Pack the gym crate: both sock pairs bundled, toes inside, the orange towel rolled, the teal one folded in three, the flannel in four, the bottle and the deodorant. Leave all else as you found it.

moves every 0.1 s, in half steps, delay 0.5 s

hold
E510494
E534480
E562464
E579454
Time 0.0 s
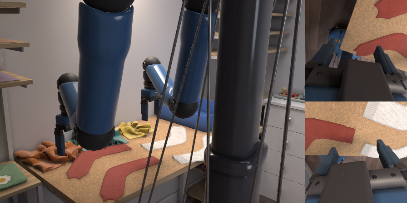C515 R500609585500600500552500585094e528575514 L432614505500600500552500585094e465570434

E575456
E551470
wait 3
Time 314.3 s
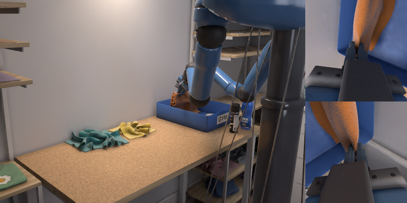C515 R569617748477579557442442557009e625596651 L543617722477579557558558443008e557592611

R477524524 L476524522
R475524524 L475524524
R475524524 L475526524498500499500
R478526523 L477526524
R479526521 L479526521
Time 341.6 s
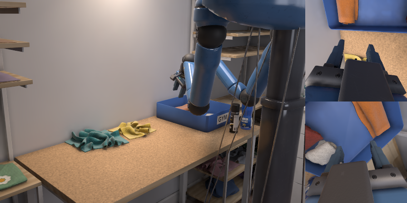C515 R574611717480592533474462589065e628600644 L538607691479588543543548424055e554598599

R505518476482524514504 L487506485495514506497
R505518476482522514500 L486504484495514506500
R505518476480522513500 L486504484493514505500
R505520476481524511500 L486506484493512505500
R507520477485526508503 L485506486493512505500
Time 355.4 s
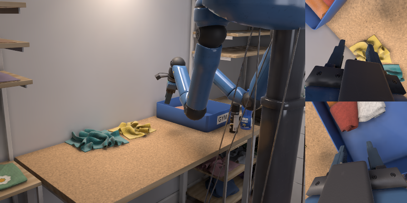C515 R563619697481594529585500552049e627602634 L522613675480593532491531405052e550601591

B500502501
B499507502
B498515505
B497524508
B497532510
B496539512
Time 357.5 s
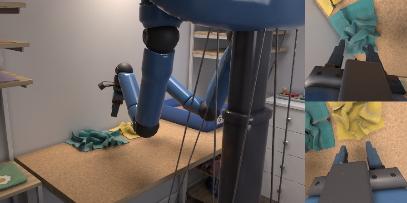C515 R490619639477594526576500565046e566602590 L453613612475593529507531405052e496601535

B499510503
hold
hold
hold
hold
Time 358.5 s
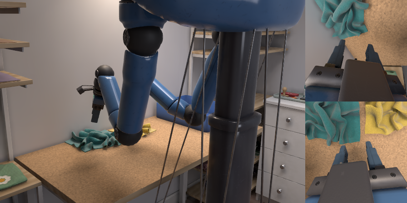C515 R471619621476594525572501569046e547602574 L435613593474593527511531406052e480601515

R500544500e500544500 L500544500e501544498
R498546499e501542498 L498546499e501544498
R498544499e501542498 L498544499e501542498
R500532500e497540500 L500532500e498540503
R500514500e496524502 L502514501e499524504
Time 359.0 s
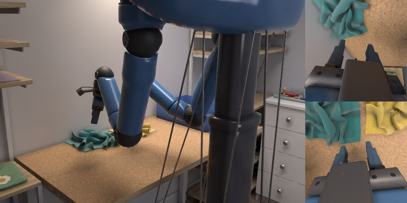C515 R471622621476594525572500569046e547604574 L435616592474593527511531406052e480603515

hold
hold
hold
L500502497
hold
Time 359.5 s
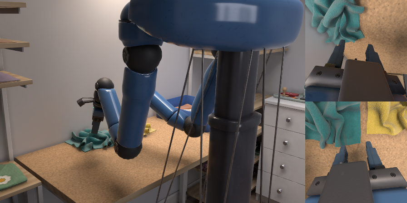C515 R471633621476594525572500569046e547615574 L435627592474593527511531406052e480614515

R498504503497502498500 L500500500
R494508508491506495500
R487516513483508492500
R483524515479510488497
R485530513477512487500
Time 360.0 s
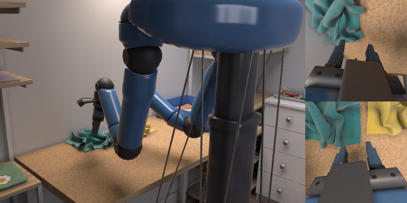C515 R471633621476594525572500569046e547616574 L435627592474593527511531406052e480615515

R487532510479514488500
R493536505479512488500
R497540500477512487500
R500546500485508490500
R500552500
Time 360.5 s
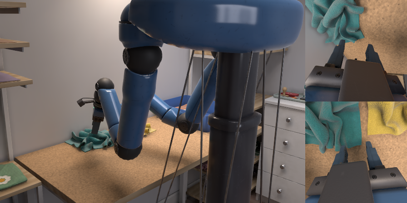C515 R468637624484598513577504564046e541613578 L435627592474593527511531406052e480615515

R501546498
R501534498500500500500
R500518500
hold
R500502500
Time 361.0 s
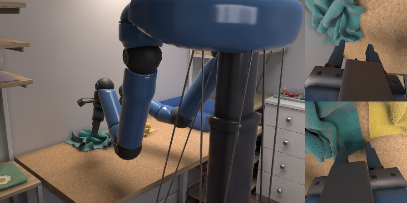C515 R466649625495600497584506555043e534609585 L435627593474593527511531406052e480615515

hold
R500502500500500500490
R497502500499502502490
R497502500499502504490
R499502502499500504490
R500502500498500503500
R500502500498500503500
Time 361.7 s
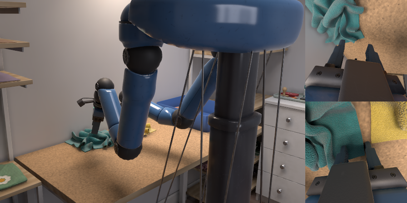C515 R466655625495600497584506555043e536610584 L435627592474593527511531406052e480615515

R498502499498500503490
R498502499498500503490
R500502500498500503490
R500502500498500506490
R500502500499502504496
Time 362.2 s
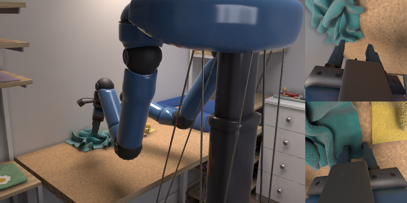C515 R466655625492600495584510554033e536610584 L435627592474593527511531406052e480615515

R498502499498500503500
R498502499498500503495
R498502499498500503495
hold
hold
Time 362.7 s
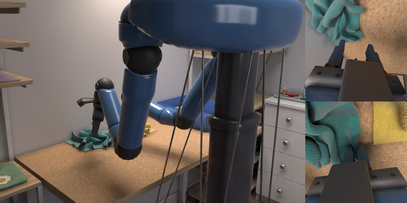C515 R465655624488599492583514554013e537610584 L435627592474593527511531406052e480615515

R502490497503498500500
R505480494507496498500
R511478486510494497490
R519482479511492499500
R527488473510492500500
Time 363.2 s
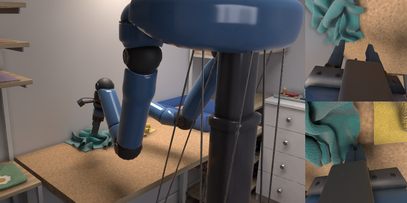C515 R465655624485598491583518553006e538611584 L435627592474593527511531406052e480615515

R530494468509492502500
R532496462509492502500
R534498463508494499500
R534500463507494501500
R533500465506494502500
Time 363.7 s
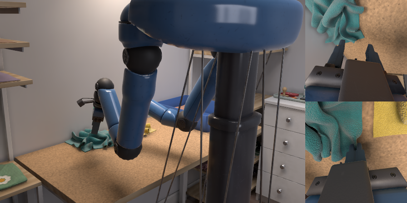C515 R467651621487599496581513558005e540612581 L435627592474593527511531406052e480615515

R531500466506494502500
R530500465506496502500
R530500465506496502500
R531498466504496501500
R531500466504496501500
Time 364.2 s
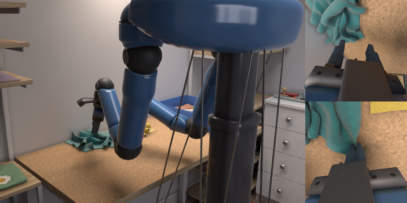C515 R476650612485599504577509563005e551617572 L435627592474593527511531406052e480615515

R530500468504494501500
R525500474504496501500
R518500481504498501500
R510500490
R502500497500498500500
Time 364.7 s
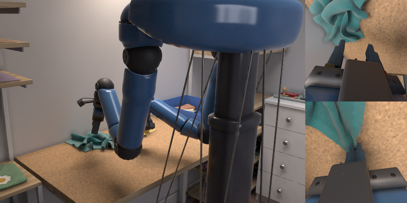C515 R485650602483598508574507567005e563620565 L435627592474593527511531406052e480615515

hold
hold
hold
R501498498 L506500502497506500500
R502500497 L511500506493512502497
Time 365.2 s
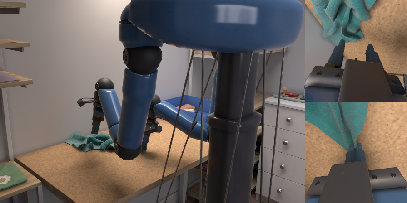C515 R491650596482598512572505569005e571621561 L435627592474593527511531406052e480615515

R505500494 L515500510489520504500
R507500491500502497500 L520500510488526506500
R510498487 L523500513485528506500
R511498486498502499500 L525500514485528506500
R511500486 L526500515485528506500
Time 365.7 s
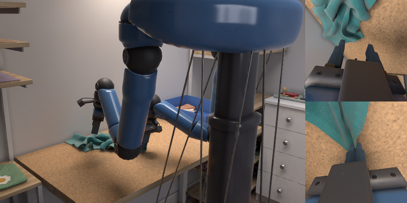C515 R491650596482598511572506569005e571621561 L436627593474593527510530405052e480615515

R512500484498502499500 L526502515485528506500
R511500483 L528502517485528506500
R512500481 L528502517486528505497
R513498480498502499500 L528502517486528505497
R513498480 L529502518485526506500
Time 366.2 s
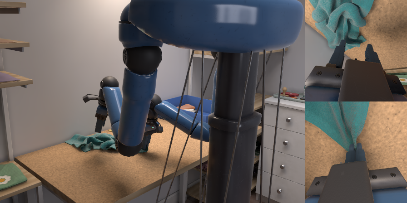C515 R493650593483598511573505568005e573621560 L441627596475594522486518403049e480614520

R513500480500502497500 L532502517485526506500
R514500478 L531504519486528505500
R516500477498504499500 L532504520492528501500
R515500474498506499500 L534508521496526499500
R517500472498506499500 L536510523498526496500
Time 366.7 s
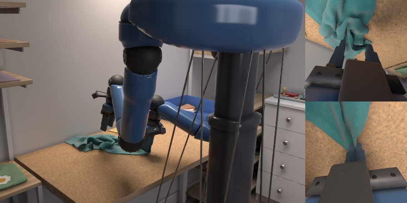C515 R496650589484598510575505566005e576620559 L448628600475596515459503409049e482612525

R519498469497506498500 L539512525498526496497
R519498466497506498500 L539516525498526496500
R519500466497506498500 L540518526498524496500
R517500472498506499500 L534514521500520497500
R512500481498504499500 L525510514500514497500
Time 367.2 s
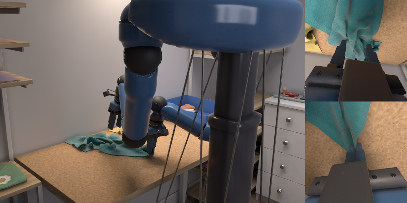C515 R500650582486598510577505564005e581620558 L457630606475596511438493422046e485610530

R506500489 L512506507501508498500
hold
hold
hold
hold
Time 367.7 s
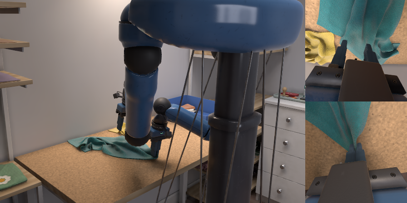C515 R505650574488599509580505559005e586619559 L467634613481597514421494439043e488609532

hold
R502500501496502505500 L509504505497504498500
R503500502490502510500 L521510512495508496500
R505502504485500516500 L532516517492512497500
R505500504481500521500 L540524521491514495500
R503498502480500522500 L542528520492516494500
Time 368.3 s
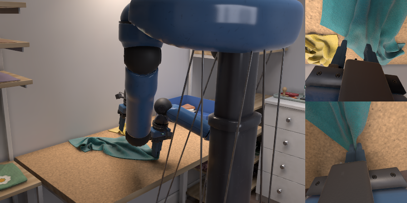C515 R505650573488599508581505559005e587619559 L469635614483597516419495441043e488609532

R502498501478500521500 L541532519492516494500
R501498498482500519500 L538534517489514494500
R500498497487500513500 L536538516487514495500
R498498499494500508500 L533542516487514495500
L529544512487514495500
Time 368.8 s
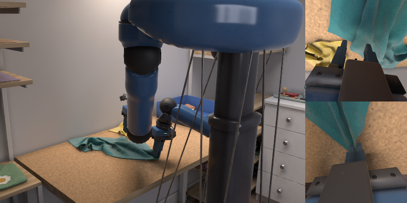C515 R506650574477597498580520557005e593618555 L475638617487598511414494449043e489607535

R500500500499500502500 L516538505491508495500
L506528499
L501516498500502500500
hold
L500500500500500500497
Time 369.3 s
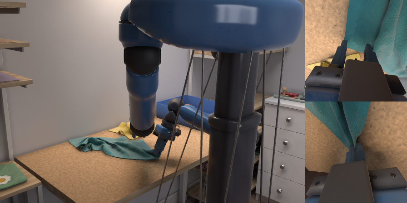C515 R506650573464592485575538553005e597616548 L486649622493600502408494462043e492602542

hold
hold
L498502499500500500509
hold
hold
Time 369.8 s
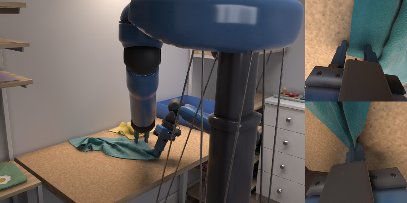C515 R506650573463592485575539553005e597616548 L488655623494600498406494466043e492600544

hold
hold
hold
L500502500499500502490
L499502502500500503490
L499500502499500504490
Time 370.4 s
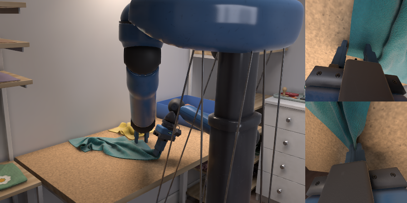C515 R506650574463592485575539553005e597616548 L488655623494600497406494466042e492600544

L500500500499500504490
L500502500499500504500
L500502500499500504490
L498502499499500504500
L498500499499500504490
L497502500498500503490
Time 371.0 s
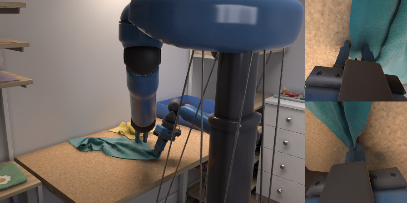C515 R506650573463592485575539553005e597616548 L487655623492600497406491466032e493600545

L499502502498500503497
L498502499499500504500
R500500500 L498502499499500504495
L498502499498500503495
L498502499499500502500
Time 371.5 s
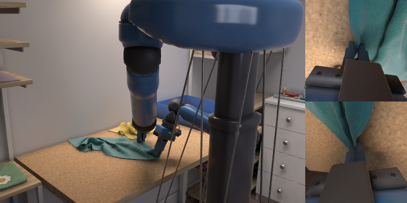C515 R506650574463592485575539553005e597616548 L487655622487599496407487466012e494600545

hold
hold
hold
hold
R500496500 L498500499
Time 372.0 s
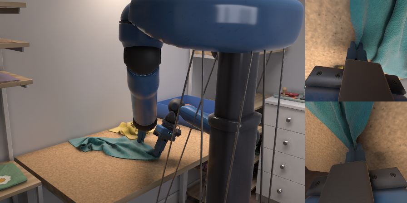C515 R506650574463592485575539553005e597616548 L487655622484599494407483466005e494599546

R500486500e499488502 L498490499e500488500
R498472499e499472502 L500474500e500470500
R498458499e499460502 L500458500e500460500
R500450500e497460500 L500448500e500458500
R501450498e497460500 L500450500e500460500
R501456498e499460502 L500456500e500460500
R500462500e500460500 L500460500e500460500
R500462500e500460500 L500462500e500460500
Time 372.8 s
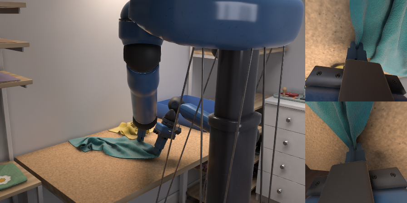C515 R506647574463592485575539553005e597613548 L486652622484599494407483466005e494596546

R500462500e500460500 L500462500e500460500
R501460498e500460500 L500460500e500460500
R501462498e500460500 L500462500e500460500
R500462500e500460500 L500462500e500460500
R500462500e500460500 L500462500e500460500
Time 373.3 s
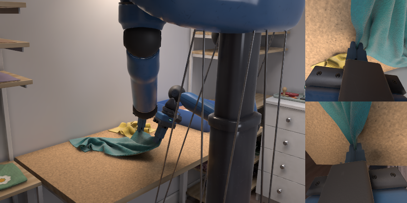C515 R506634574463592485575539553005e597602549 L486639622484599494407483466005e494585546

R500468500e501460498 L500466500e501462498
R500480500e504466498 L501480498e501468498
hold
hold
hold
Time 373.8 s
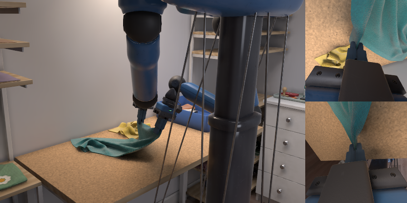C515 R506623574463592485575539553005e597591548 L486629622484599494407483466005e494574546

hold
hold
hold
hold
R498498503500496500500 L489494501504494498500
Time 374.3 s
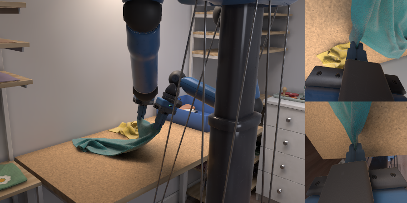C515 R506619574463592485575539553005e597585548 L487624622484599494407483466005e494568546

R495498509503494500500 L475488503510488497500
R491496518504492501500 L459484504512480497500
R487494523506490499500 L449478503516476495500
R486492525506488499500 L445476503518472494500
R486490525508486499500 L446476501518472494500
R486488527513484500500 L448474498518472496500
R487486530517484501500 L448472495517470501500
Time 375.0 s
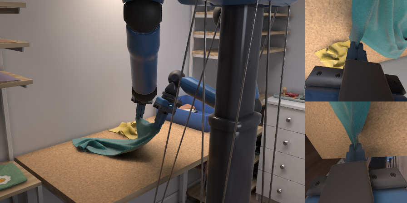C515 R506619575464592485574538556005e596585549 L484623623485599497409485462005e493569545

R487482530523482500500 L447470494516470502500
R485476532526480500500 L445470493516470502500
R483472532526478500500 L445470490516470502500
R481468534527478501500 L443470488515470504500
R481466534527478501500 L444468487515470504500
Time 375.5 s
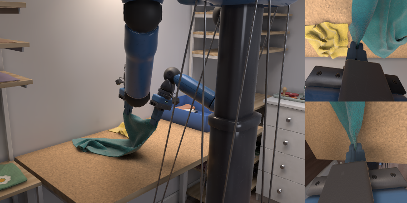C515 R502617582466593488567533567005e588587552 L470617623489599510421498439005e486573539

R481462534526480500500 L447466487515470504500
R481460534524480501500 L448466485515470504500
R480460532526478503500 L451466485516470502500
R477460533527478501500 L457464484516472502500
R475460532527480498500 L462462483518472504500
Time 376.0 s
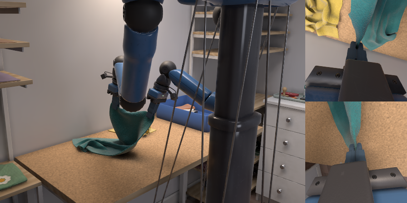C515 R498610590467594503552516584005e582589556 L454609621483596521441507419005e482576534

R474458530527480498500 L464460482519474502500
R474458530527478498500 L465458483520476500500
R473458532527478498500 L467456484520478500500
R473456532526480495500 L468456485520478500500
R471454533526480495500 L470456484521478499500
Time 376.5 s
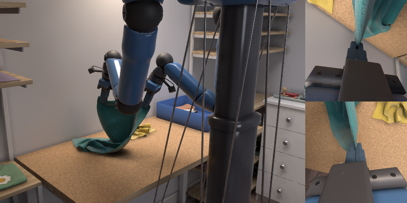C515 R492600600463591518534495594005e574589560 L441599617474592529465519408005e479577530

R470452532528478497500 L470454484521478499500
R470450532528478497500 L470452484521478499500
R470450532525480497500 L472450483520478500500
R469450534525480497500 L475448483520478500500
R469448534528478497500 L478448486521478499500
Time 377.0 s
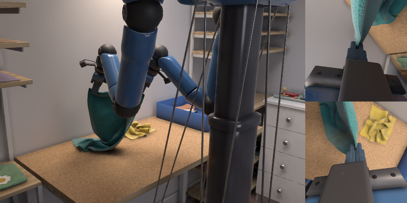C515 R485588608461586533515471594005e563589564 L431588612465586539486536408005e477579526

R470446532528478497500 L480448487521478499500
R470446532525482497500 L480448487521480499500
R468446531524484496500 L481446488522482497500
R467444530524484496500 L484444488522484497500
R468442528522484497500 L484444488522484497500
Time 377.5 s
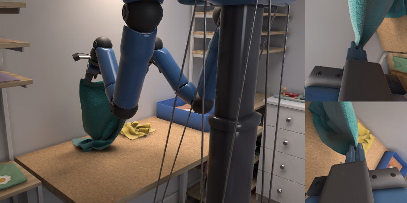C515 R476575618456578545495448585005e552587569 L424574607457577547505554416005e475580524

R466442527522484497500 L484442488522484497500
R463440527524486496500 L486440489524484496500
R463438527524486496500 L487438490522486494500
R462438526522484497500 L489438491522486494500
R463440524522484497500 L489440491522486497500
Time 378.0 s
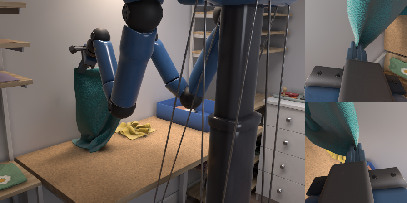C515 R467560626450568554479430569004e541583575 L419560604450568553520569431005e473579525

R470450519520488498500 L492450494517488498490
R480462512514492498500 L495462496512490497500
R491478505 L498480499
L500494500503498500500
hold
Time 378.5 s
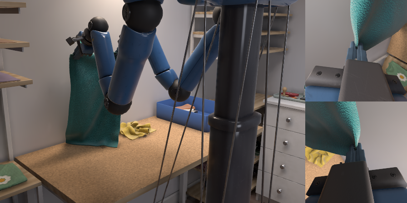C515 R457544634445558560467419549004e529576581 L415543601444558559532581451005e469576528

L501500498502500501500
hold
hold
L500498500
hold
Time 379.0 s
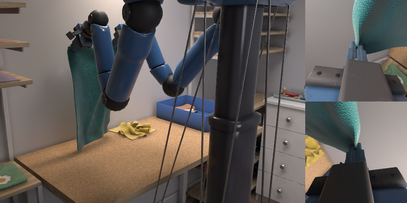C515 R452535637442553562463415538004e524573583 L413535600441554561537584461004e467574531

hold
hold
hold
hold
L502498501
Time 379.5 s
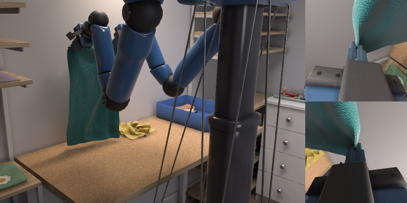C515 R452536637442553562463415538004e524573583 L413535600441553561537585462004e468574531

R502498501
hold
hold
hold
hold
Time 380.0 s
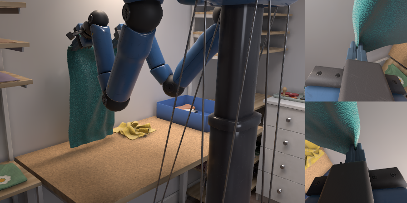C515 R452536637442553562463415538004e524573583 L413535600441553561537585462004e468574531

hold
hold
hold
hold
hold
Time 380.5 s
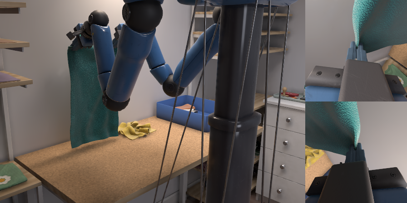C515 R452535637442553561463415538004e524573583 L413535600441553561537585462004e468574531

hold
hold
hold
hold
hold
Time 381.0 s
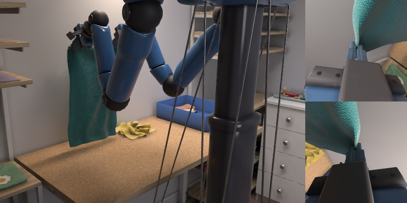C515 R452535637442553562463415538004e524573583 L413535600441553561537585462004e468574531

hold
hold
hold
hold
hold
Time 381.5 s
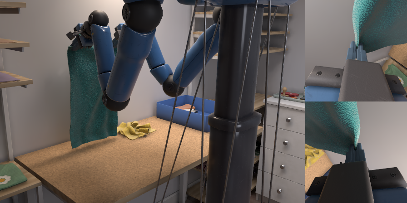C515 R452535637442553562463415538004e524573583 L413535600441553561537585462004e468574531

hold
hold
hold
hold
hold
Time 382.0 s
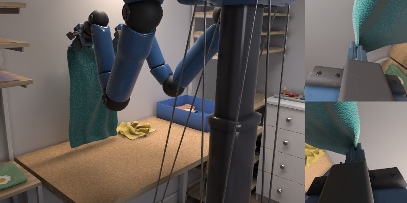C515 R452535637442553562463415538004e524573583 L413535600441553561537585462004e468574531

hold
hold
hold
hold
hold
